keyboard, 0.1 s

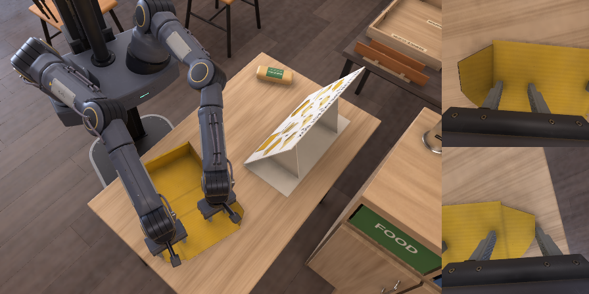R -149 1071 314, 4 100 3, -85 5 -53, 70. L -11 1071 419, 0 100 0, -85 0 -53, 44. Base. Camera 1086, 0 85 53, 100 0 0

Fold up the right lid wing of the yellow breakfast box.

R> d1 r2 w1 x1 L> x1
